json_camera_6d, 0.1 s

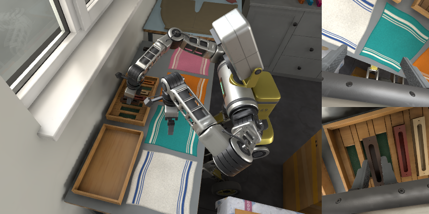R -163 -39 1120, -25 55 80, 24 -77 60, 24. L 38 51 859, 0 62 78, 0 -78 62, 110. Base. Camera 931, 0 -62 -78
{"right": {"position": [-0.163, -0.039, 1.120], "rotation": [-0.939, -0.338, -0.063, 0.236, -0.766, 0.598], "gripper": 0.024}, "left": {"position": [0.038, 0.051, 0.859], "rotation": [-1.000, -0.003, 0.003, 0.004, -0.784, 0.621], "gripper": 0.110}, "base": [0.000, 0.000, 0.000]}

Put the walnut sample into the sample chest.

{"right": {"position": [-0.167, -0.014, 1.124], "rotation": [-0.941, -0.332, -0.066, 0.229, -0.768, 0.598], "gripper": 0.000}, "left": {"position": [0.038, 0.051, 0.860], "rotation": [-1.000, -0.003, 0.003, 0.004, -0.784, 0.620], "gripper": 0.110}, "base": [0.000, 0.000, 0.000]}
